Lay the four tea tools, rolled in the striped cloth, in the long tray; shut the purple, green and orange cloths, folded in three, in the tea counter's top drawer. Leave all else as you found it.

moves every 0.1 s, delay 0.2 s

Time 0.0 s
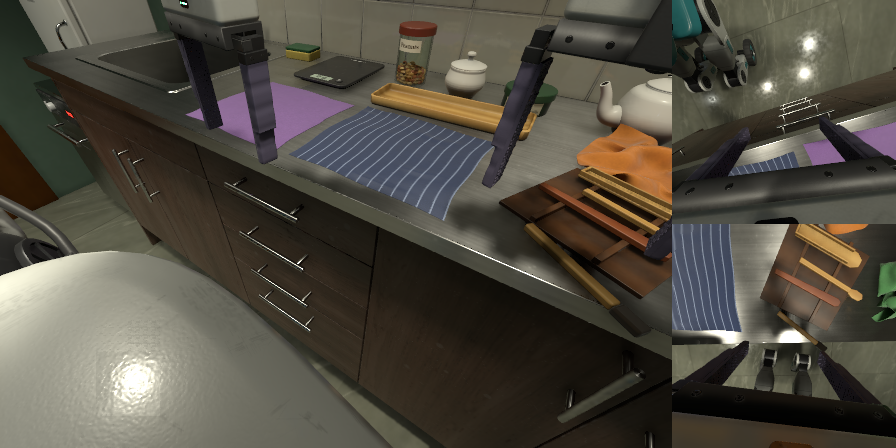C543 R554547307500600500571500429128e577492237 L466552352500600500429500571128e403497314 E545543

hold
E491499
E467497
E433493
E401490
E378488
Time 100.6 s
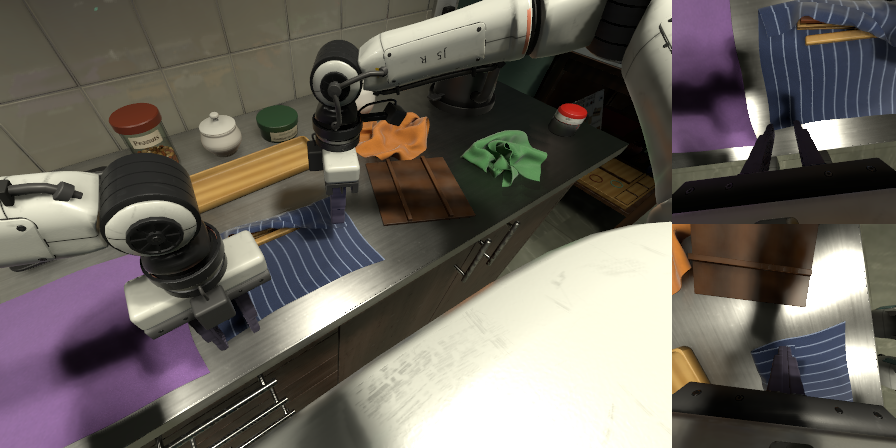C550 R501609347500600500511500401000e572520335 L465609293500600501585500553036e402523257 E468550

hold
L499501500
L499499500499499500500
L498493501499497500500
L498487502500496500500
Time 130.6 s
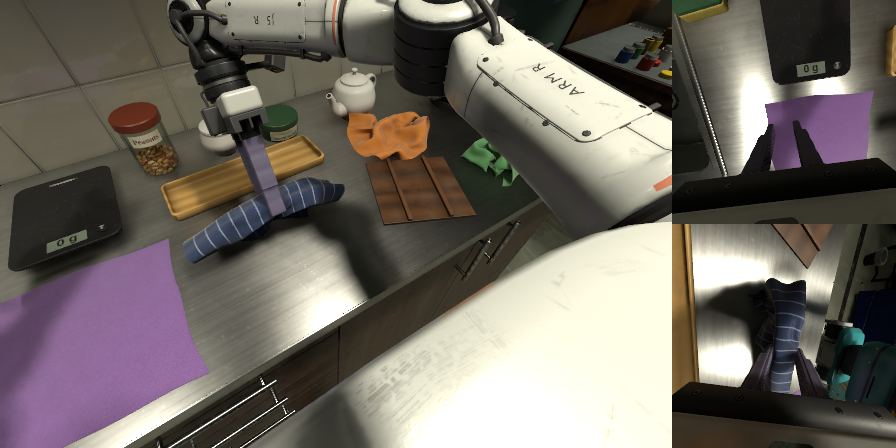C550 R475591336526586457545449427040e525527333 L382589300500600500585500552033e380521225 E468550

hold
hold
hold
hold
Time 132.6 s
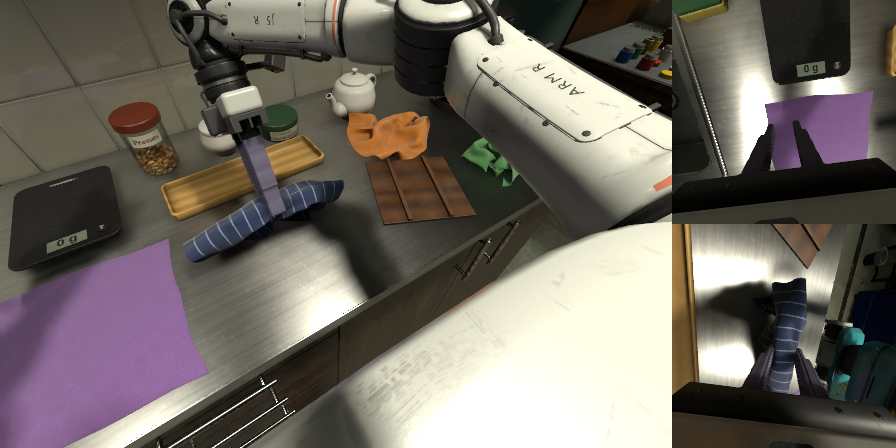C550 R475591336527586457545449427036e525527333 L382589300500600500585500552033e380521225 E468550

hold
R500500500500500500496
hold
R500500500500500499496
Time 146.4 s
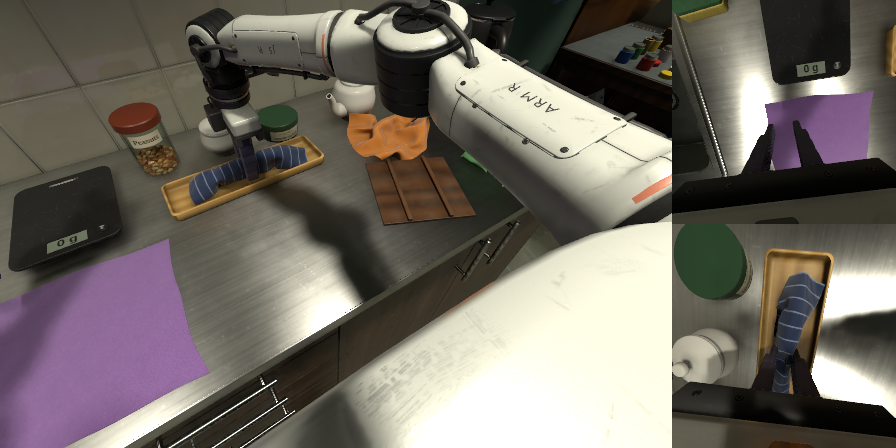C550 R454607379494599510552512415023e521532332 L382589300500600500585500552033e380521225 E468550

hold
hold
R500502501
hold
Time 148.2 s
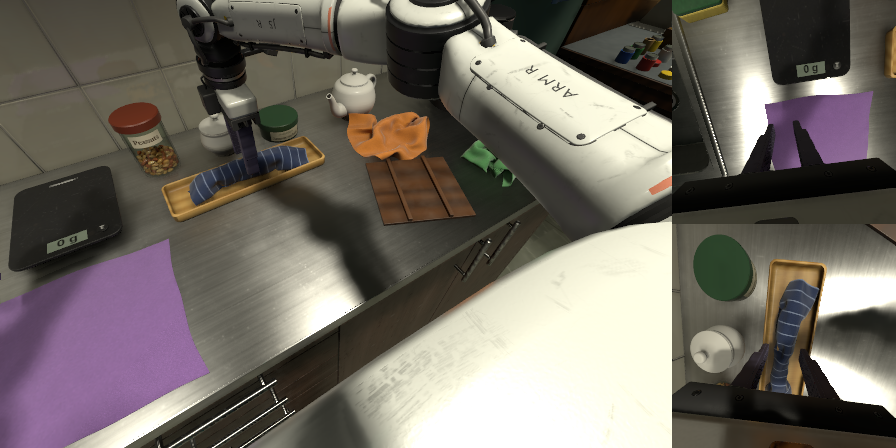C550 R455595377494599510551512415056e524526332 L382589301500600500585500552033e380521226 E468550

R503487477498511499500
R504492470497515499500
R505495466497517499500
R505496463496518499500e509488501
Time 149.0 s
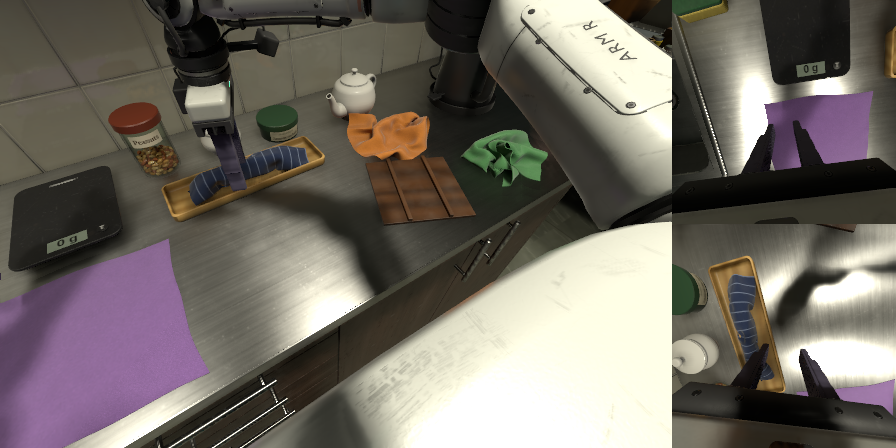C550 R458588352499600504513504401056e532516333 L382589301500600500585500552033e380521226 E468550

R503498476497512499500
R502498484498508499500
R501499490499504500500
R500500495499502500500
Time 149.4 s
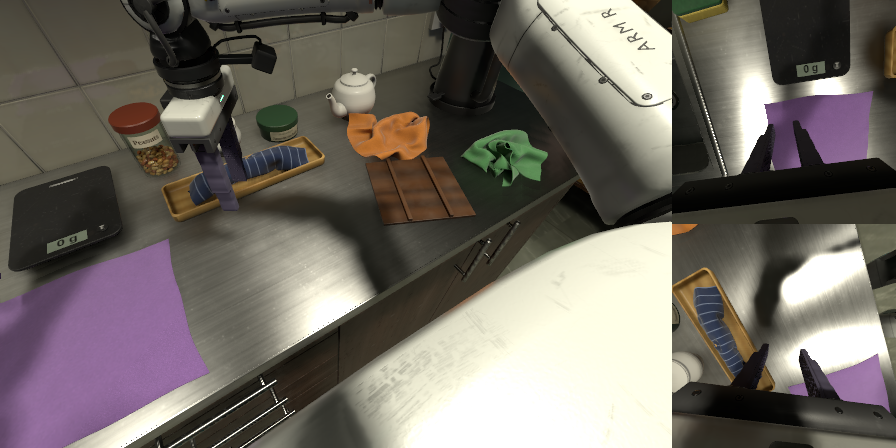C550 R459587341501600500495500400056e533513333 L382589301500600500585500552033e380521226 E468550

hold
hold
R500500500
E503500
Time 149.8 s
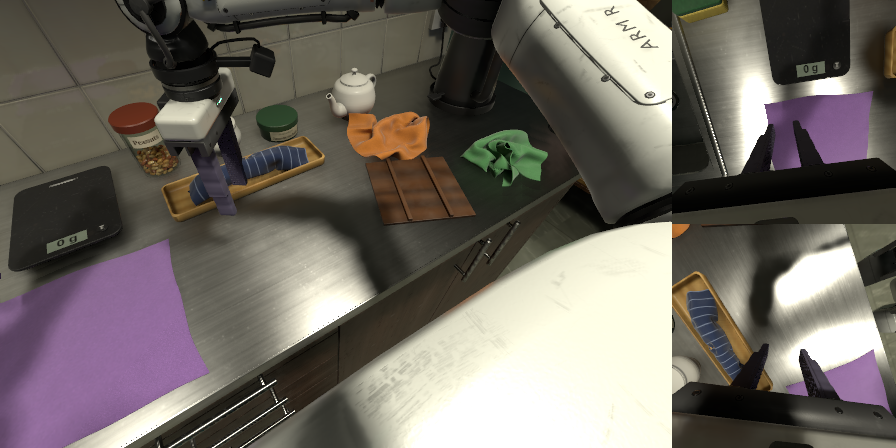C550 R460587340501600500494500400056e534513333 L383589301500600500585500552033e380521225 E468550

E519502
E547506
E580510
E606513
E616514
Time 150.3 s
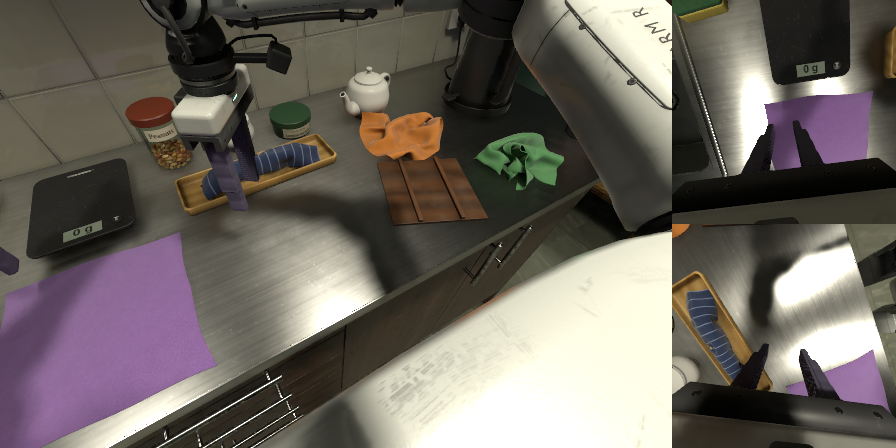C551 R472587344501600499482500402056e545513329 L391589314500600500591500542033e380521239 E474551

E607513
E580510
hold
hold
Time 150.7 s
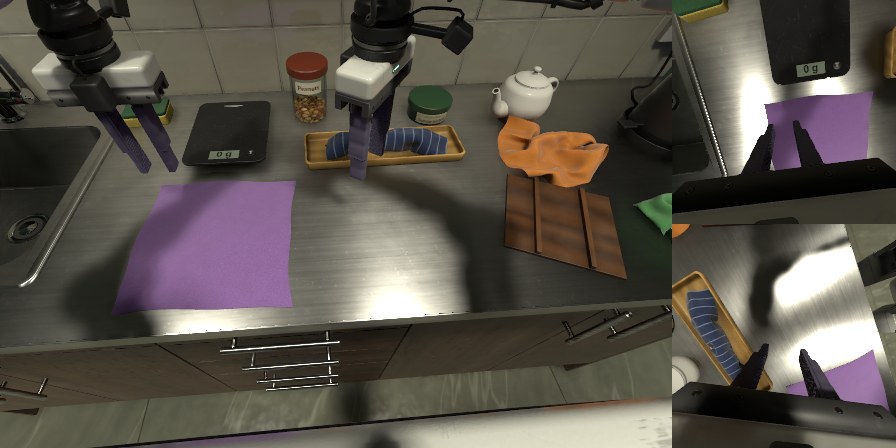C554 R525586345500600499439500420056e583512298 L439588355500600500600500496033e396520294 E502554

hold
hold
hold
hold
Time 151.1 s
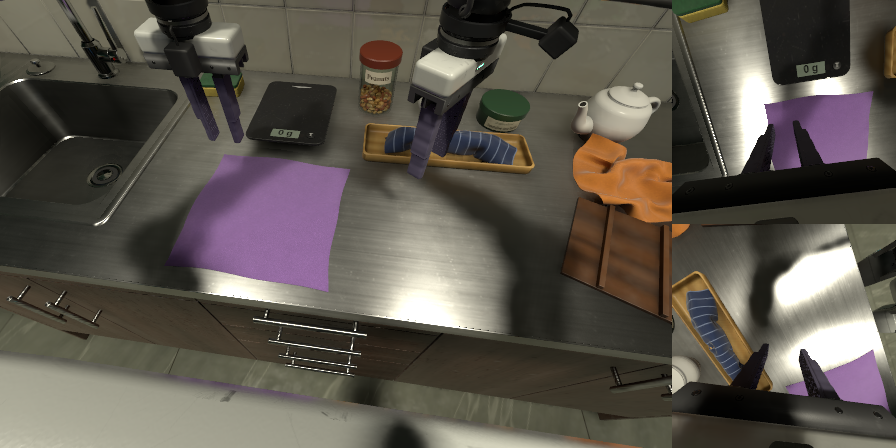C555 R537586342500600499431500428056e590512289 L453588361500600500599500485033e403520306 E508555

hold
R499501501500501500496 L499501501500500500497
R496502502500503500500
R493503504501506500500 L499502502
R490504506502509500496 L499504503
R486506508502512501500 L499506504
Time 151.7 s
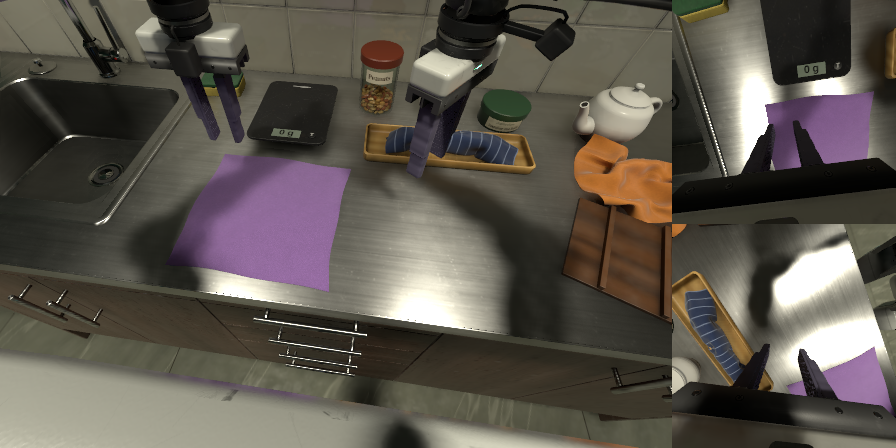C555 R536586343500600500428500431052e588512290 L452588362500600500599500485033e403520306 E508555

R483507510502515501496 L498506505500500500497
R481508511502516501500 L498507506
R480509511503517501496 L497507507
R480509511503517501500 L497507507
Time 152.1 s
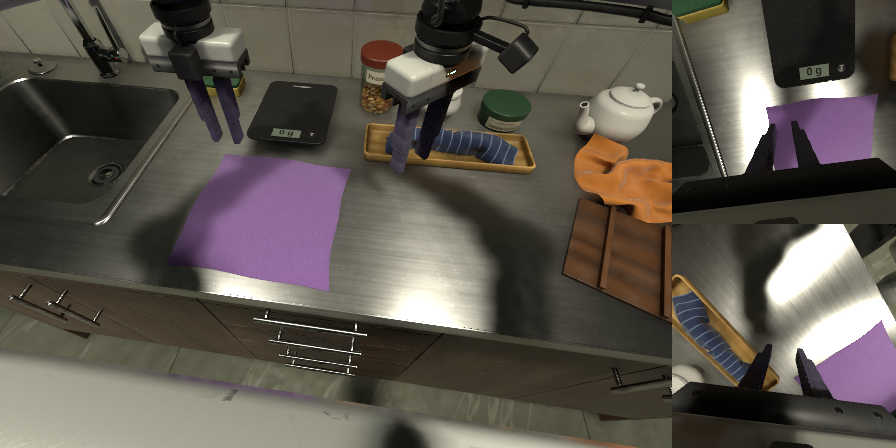C555 R529589347499600503415501448044e582514293 L452591364500600500599500485027e404522306 E508555

R480508512503517501496 L498507506
R480508512503518501500 L498507506
R480509512503518500496 L497507506
R480509512503517500500 L498507506
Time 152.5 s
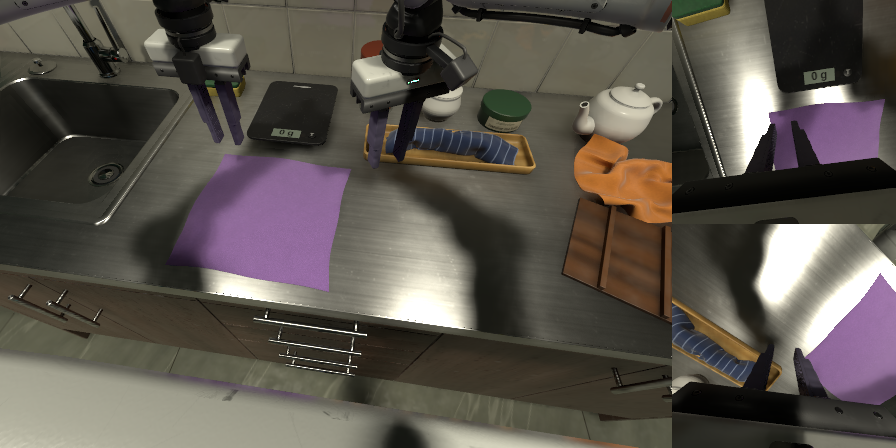C555 R520593352499600507404501473036e573516295 L451594367500600500599500485027e405523307 E508555

R480509512503517501496 L498507507
R480508512503517501500 L498508506
R481509511503517501500 L498508505
R484510509503514501500 L498508505
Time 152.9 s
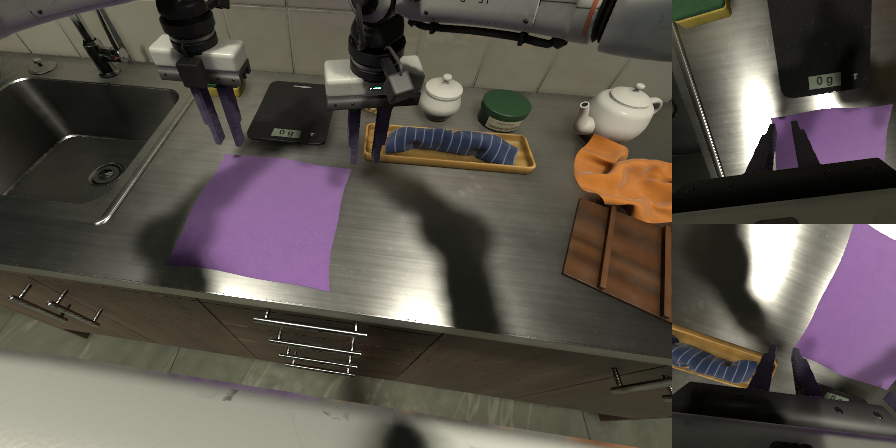C555 R511597358501599510400501499028e562519297 L450597370500600500599500485027e407525308 E508555

R488510508502510500500 L498509505
R493511506501505500500 L499510504
R496511504501501500497 L498511503
R497510503 L499511502
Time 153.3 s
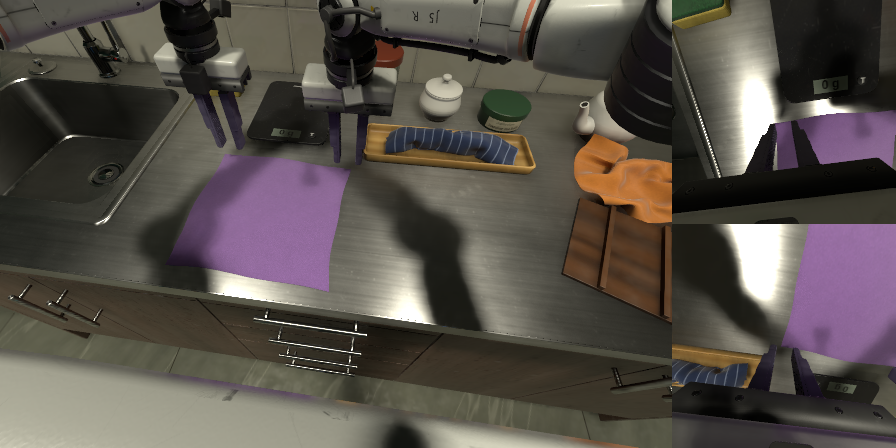C555 R506602361503599512401501515028e554523298 L449601372500600500599500485027e408528309 E508555

R497510503 L499510502
R498509503 L499508502
R499507502 L499507501
R499505501 L500505500
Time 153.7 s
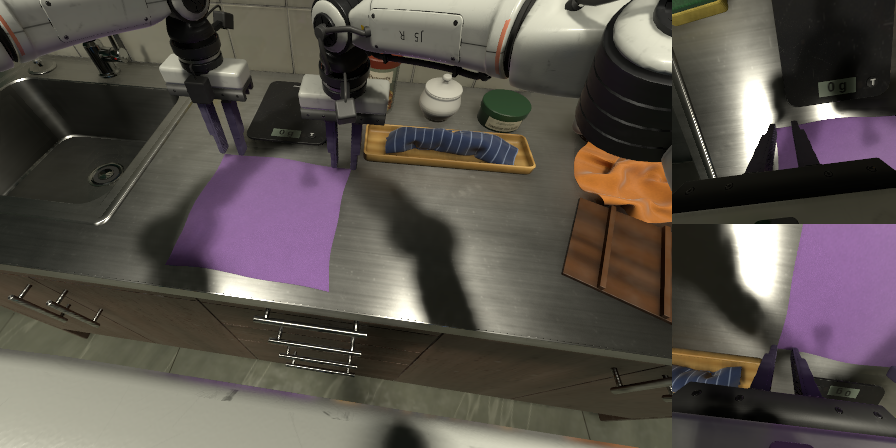C555 R504606362503599513401501515025e552526298 L448606373500600500599500485027e409530310 E508555

L500503500
R500501500
hold
L500500501500500500497
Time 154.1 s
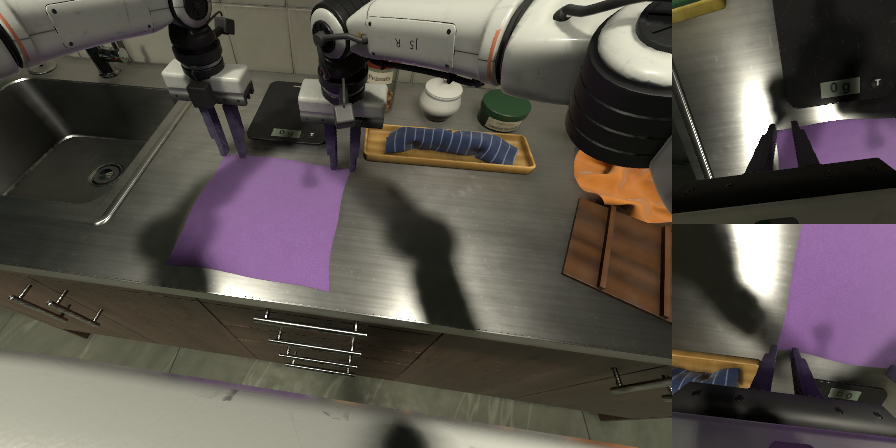C555 R504607363502599513401500515025e551527298 L448607373500600500599500485027e409531310 E508555

L499500501500500500496
L500500500500500500508
hold
hold
hold
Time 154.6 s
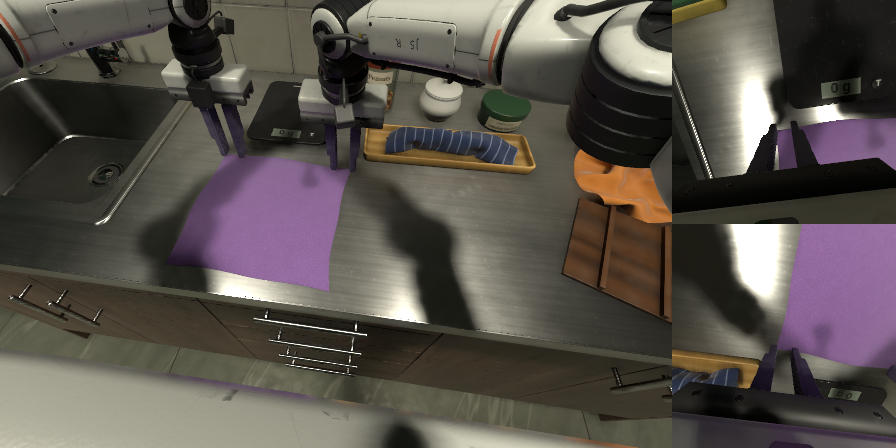C555 R504607363502599513401500515025e552527298 L448607373500600500599500485024e409531310 E508555

hold
R499501500
R498500500
R497500500 L501500499
R497500500
R497501500
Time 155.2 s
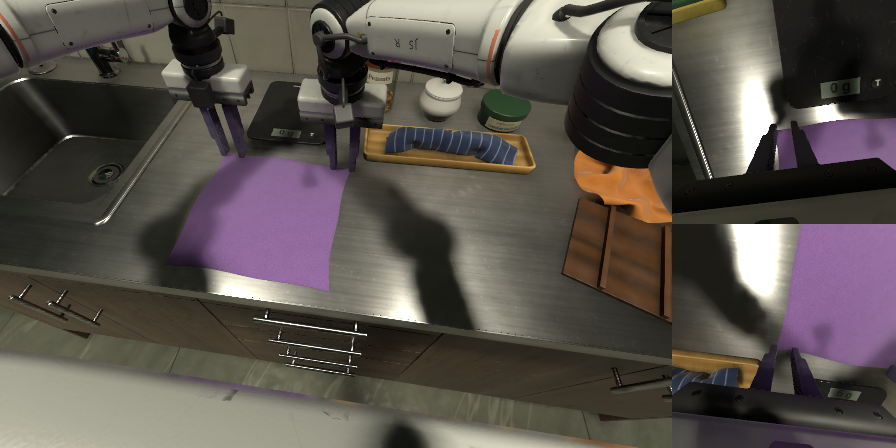C555 R504607363503599513401501515025e551527298 L448607373500600500599500485025e409531310 E508555

R497501500 L501501500
R498501500
hold
hold
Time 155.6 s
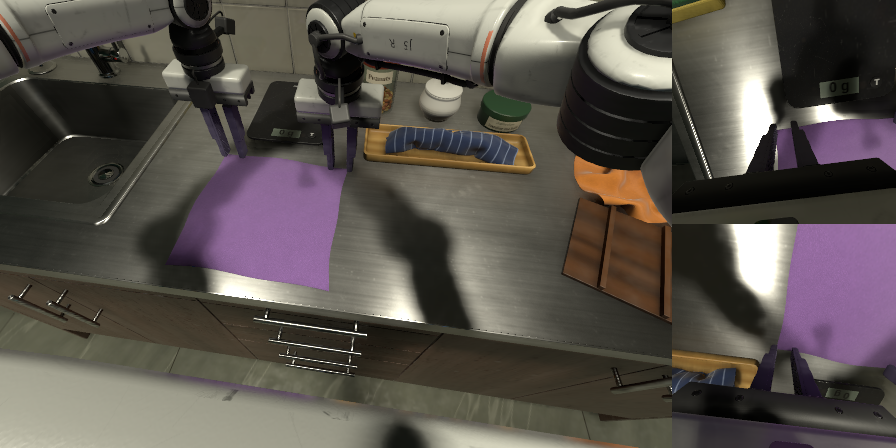C555 R503607363503599513401501515025e550527298 L449607372500600500599500485025e409531310 E508555

hold
hold
L500501500
R500502500 L500503500
L500504500
L500505500
hold
hold
R500502501
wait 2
R500502501500500500497 L500505500500500500497
R499502501 L501505500
R498502501 L502505500
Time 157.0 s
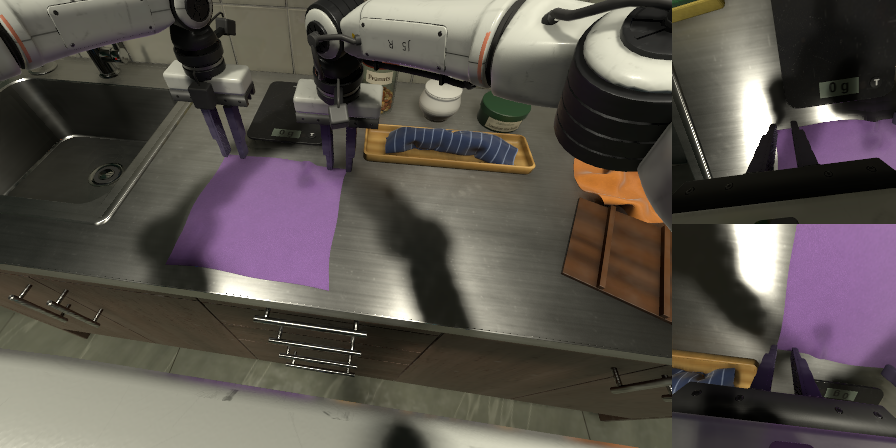C555 R502607363502599513401500515025e549527299 L449607373500600500599500485025e409531310 E508555

R497502501499500500496 L503504500499500500497
R497502501499500500508 L503504499
R497502501500500500497 L503504499500500500497
R497503501 L503504499
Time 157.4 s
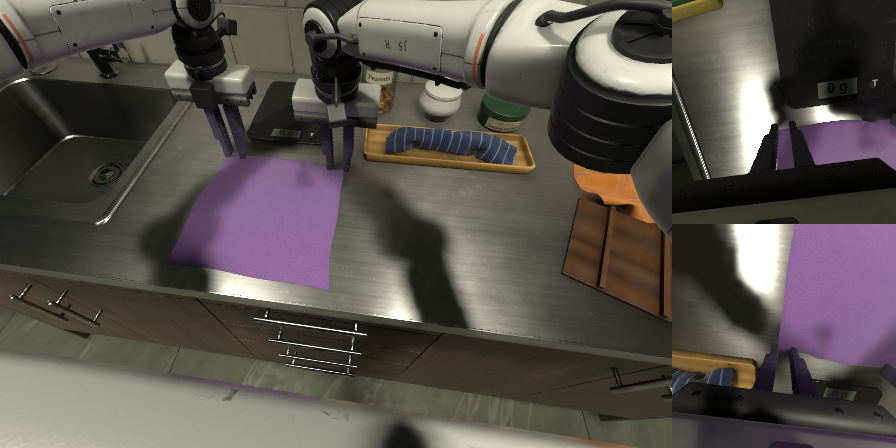C555 R501607363502599513401500515021e548528298 L450607373500600500599500485020e409531310 E508555

R497502501 L503504500500500500497
R497502501500500500496 L503504500
R497503501 L503504500500500500497
R498503500500500500497 L503504500
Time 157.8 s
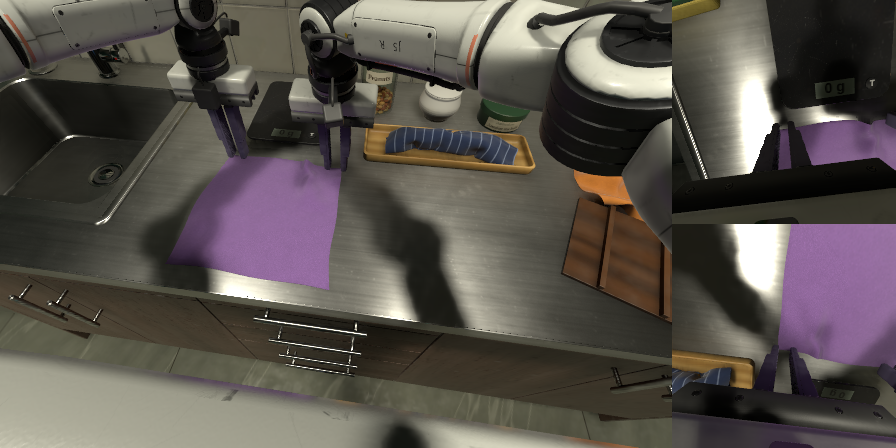C555 R500607363502599513401500515017e547528298 L451607372500600500599500485015e410531310 E508555

R499502500 L502504500500500500497
R500502500500500500497
L501503500500500500497
R500502501500500500497
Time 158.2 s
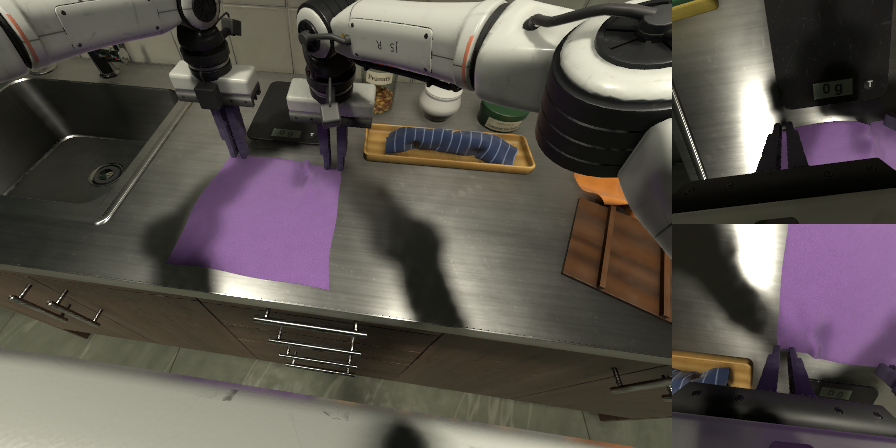C555 R500607363502599513401500515012e546528298 L452607372500600500599500486003e410531311 E508555

L500503500500500500497
R501502500499500500497
hold
hold
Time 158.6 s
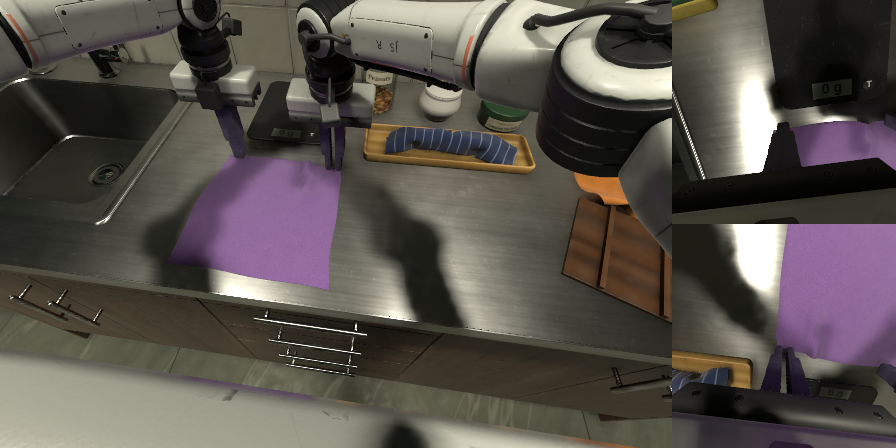C555 R500607363502599513401500515001e546528298 L452607372500600500599500486000e410531310 E508555

hold
R502502500 L499503500
R504502500500500499500
R506502500 L498503500
R507502499501500500500 L497503500
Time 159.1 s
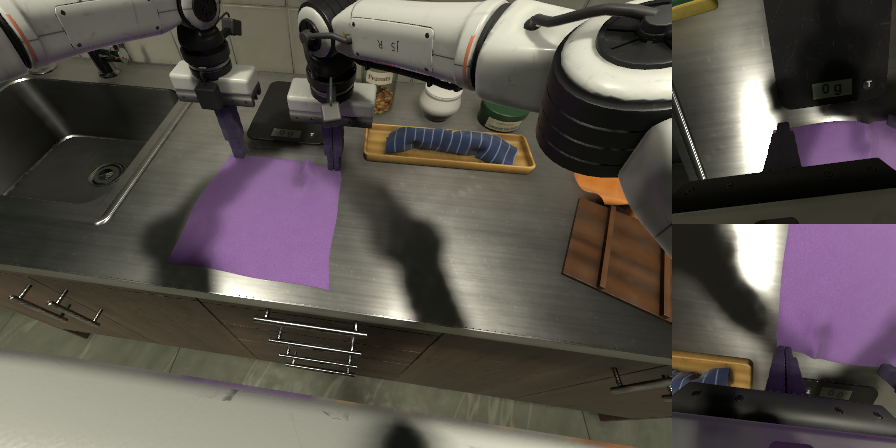C555 R500607363502599513401500515001e547528298 L452607372500600500599500486000e410531310 E508555

R508502499 L497503500
R508501499 L497502499
R507501500500500499500 L497502499
R505501500
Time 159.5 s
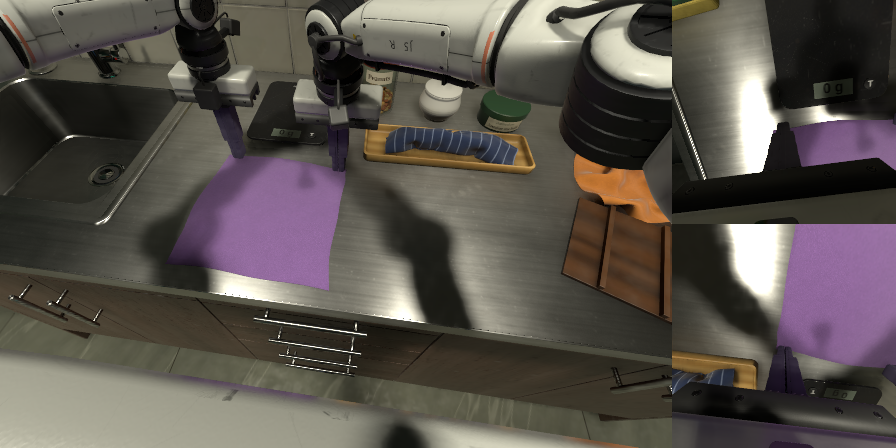C555 R503607362502599514401500515000e551527298 L451607372500600500599500486000e409531310 E508555

R504501500 L498502500499501501500
hold
L499502500500500500500
hold
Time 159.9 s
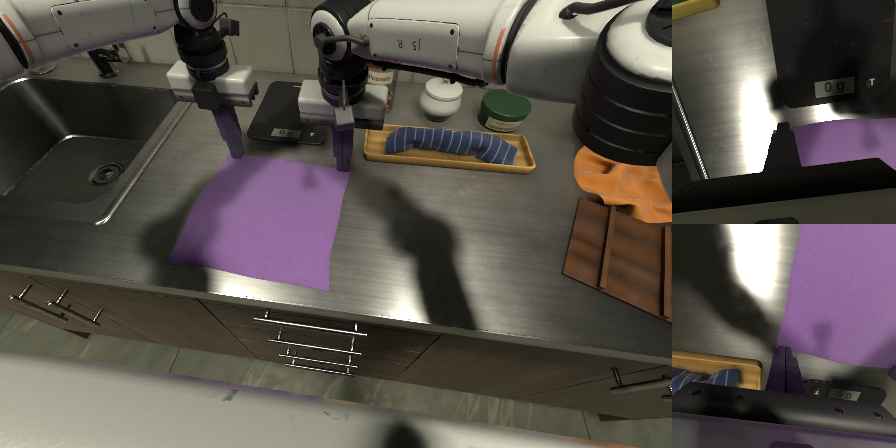C555 R504607362502599514401500515000e552526298 L451607372500600499599500485000e409531310 E508555

hold
R500500500 L499501500
R499498500 L498499500
R498497500 L499498500
R497496499 L500497500
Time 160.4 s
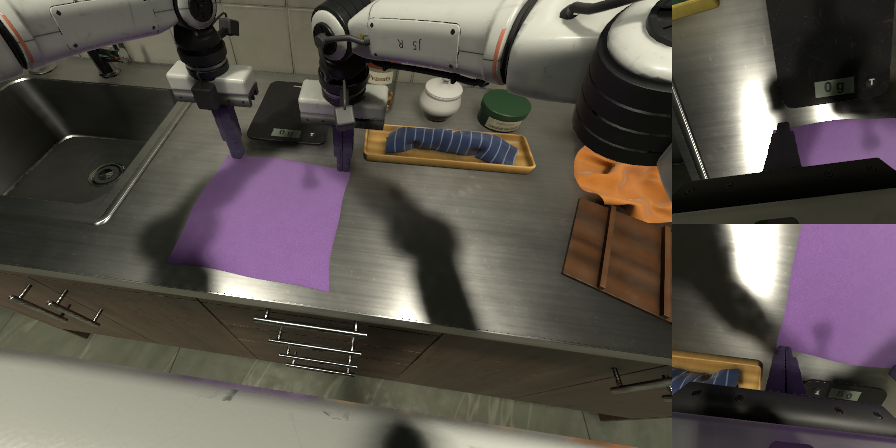C555 R504607362503599514401500515000e552526298 L450607372500600500599500485000e409531310 E508555

L500497500
hold
hold
hold
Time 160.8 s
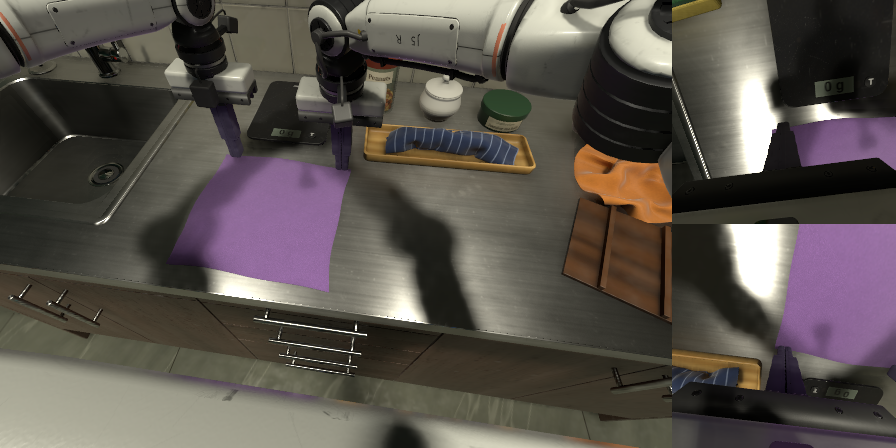C555 R504606362503599514401501515000e552525298 L450606372500600500599500485000e409530310 E508555

R499500501500500500540 L500500499500500500540
R498500501
R497500500
R496500500 L501501501
R496500501
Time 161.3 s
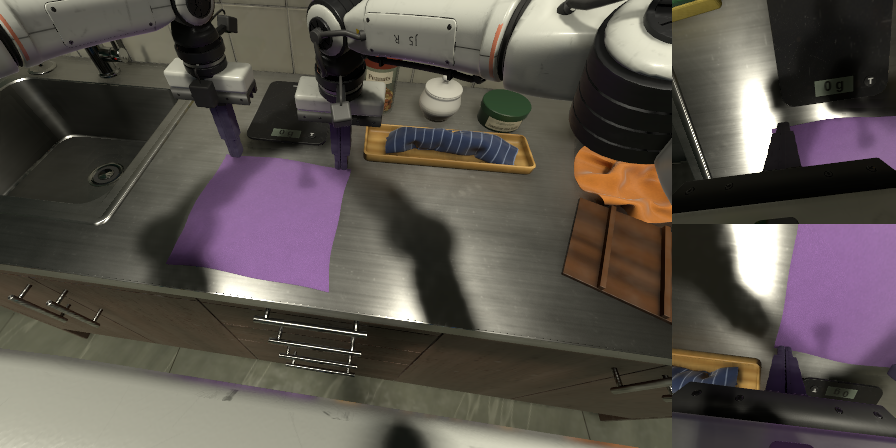C555 R503606362503599514401501515000e551526298 L450606371500600500599500485001e408530310 E508555

R497501501 L501500500
hold
R500500500
hold
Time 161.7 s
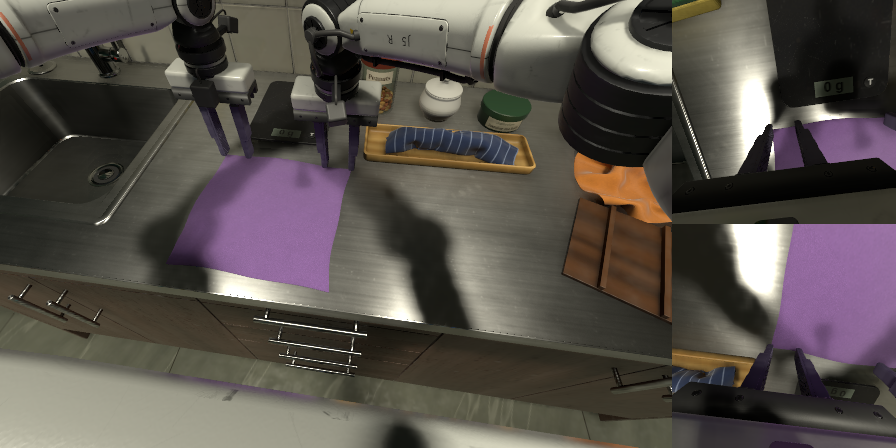C555 R502606362503599514401501515040e549526298 L451606372500600500599500485040e409530310 E508555

hold
R499501500 L501502499
R499502499 L502503498
R499503498 L502503498
R500503499 L502503499
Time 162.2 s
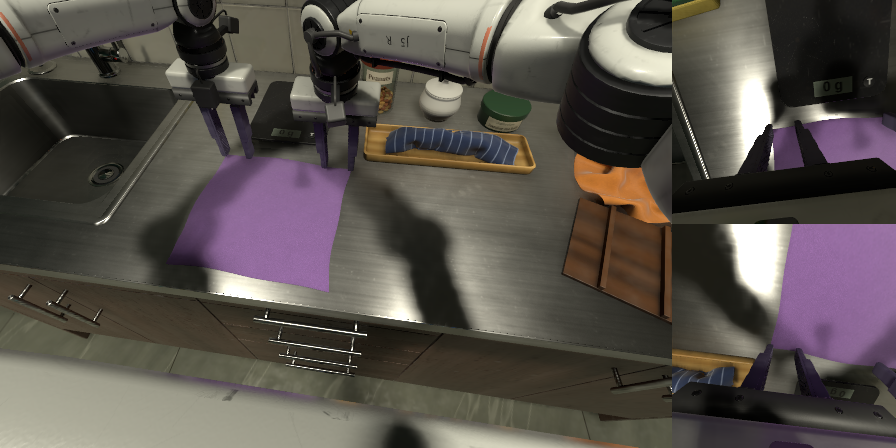C555 R501606362503599514401501515040e549526298 L451607371500600500599500485040e409531310 E508555

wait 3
R500501500
L500502500
R500502500
hold
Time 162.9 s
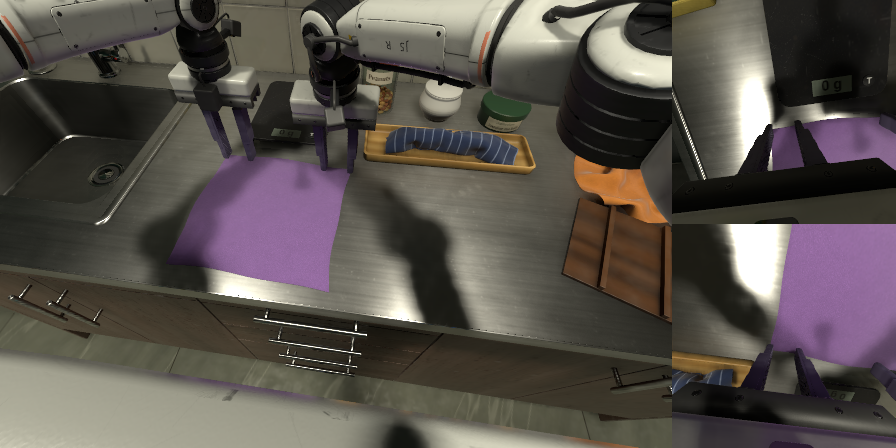C555 R501607362502599514401500515040e550527298 L451607371500600500599500485040e409531310 E508555

R500503500 L500503500
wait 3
R500503501500499500497 L501503500499500500497
R498503501500499500508 L502503500
R497503501 L503503499
R496503501 L504503499500500500508
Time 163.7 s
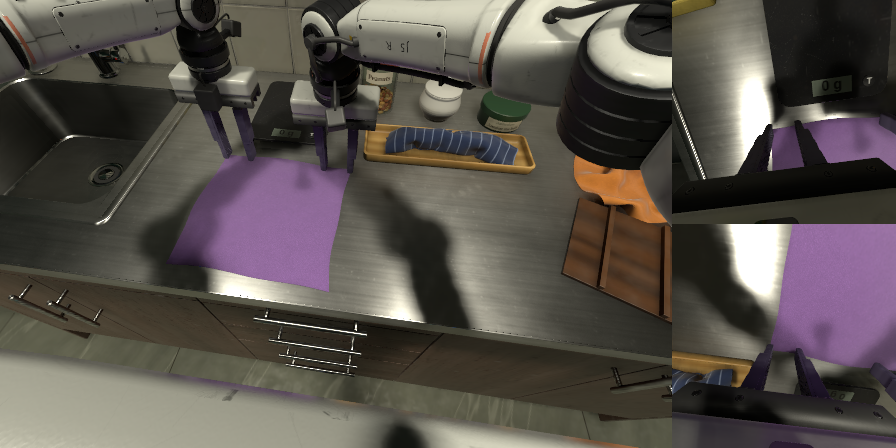C555 R501607362502599514401500514040e549527298 L452607371500600499599500485040e409531310 E508555

R496503500500500499497 L504503499500500500497
R496503500 L504503500
R496503500 L504503500
R496503501500500500508 L504503500
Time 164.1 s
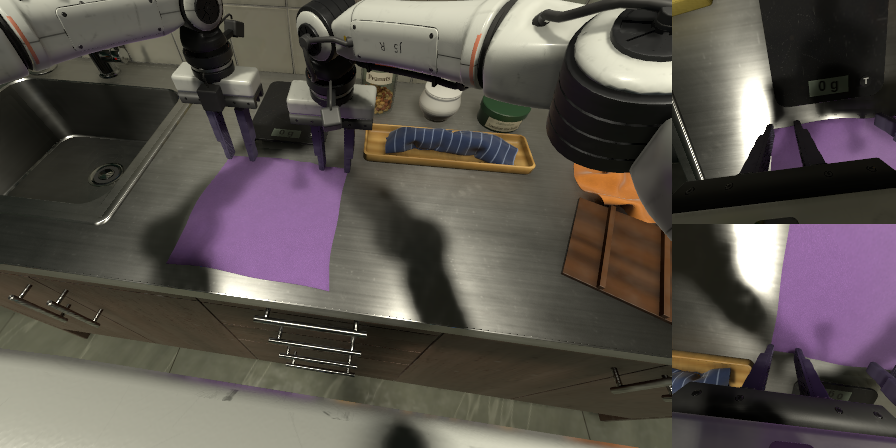C555 R500607363503599514401501514038e547527298 L453607371500600500599500485038e410531311 E508555

R496503501499500500497 L504503500
R496503500 L503503499500500500497
R495503500500500500500 L503504499
R496504500500500500497 L503504500500500500497
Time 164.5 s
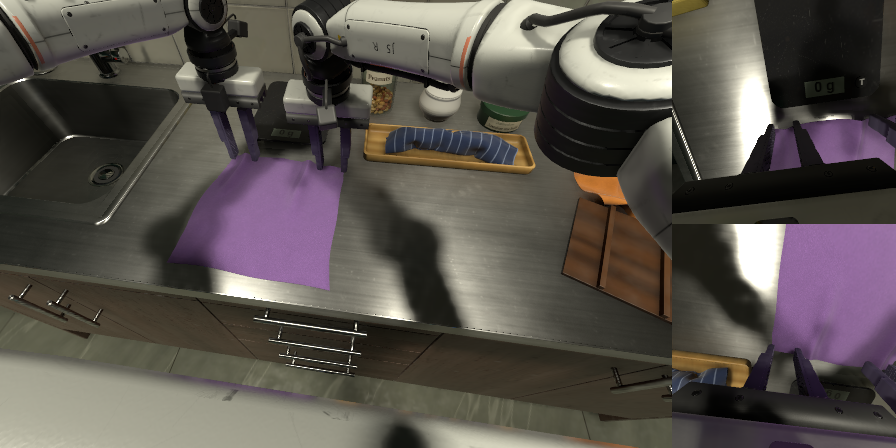C555 R498607363502599514401501514032e545528298 L455607371500600500599500485031e411531311 E508555

R496504500 L503503500
R498504500500500500497 L502503500500500500497
hold
R499504500500500500497 L500503500499500500497
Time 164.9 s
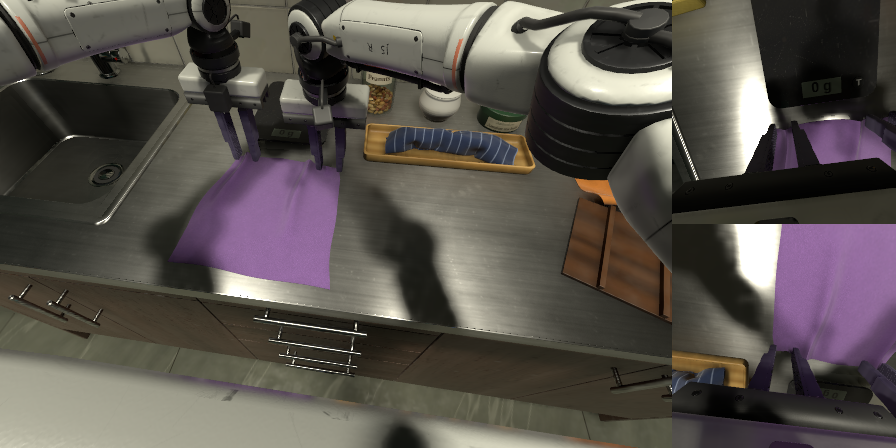C555 R497607363502599514401500514026e544529298 L456607371500600500599500485024e411531311 E508555

hold
R500504500499500500497 L500503500500500500497
hold
R500504500500500499497 L499503500500500500497
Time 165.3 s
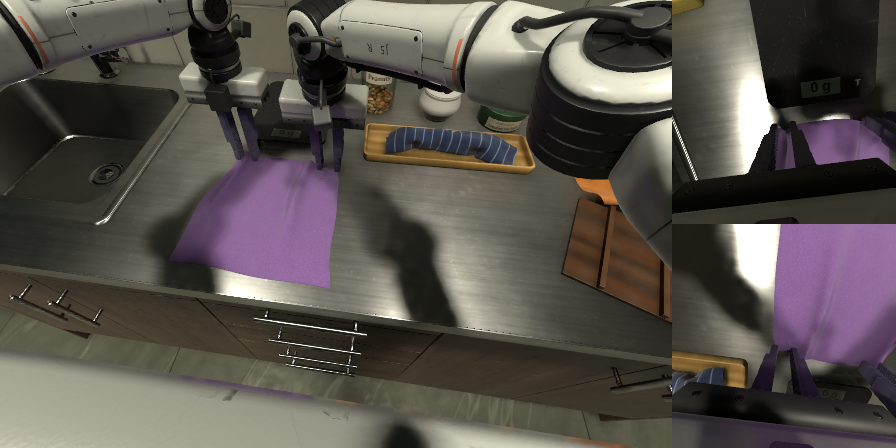C555 R497607363502599514401500514020e544529298 L456607370500600500599500485019e411531311 E508555

hold
R500504500500500500497 L499503500500500500497
hold
R500504500500500500497 L500503501499500501497
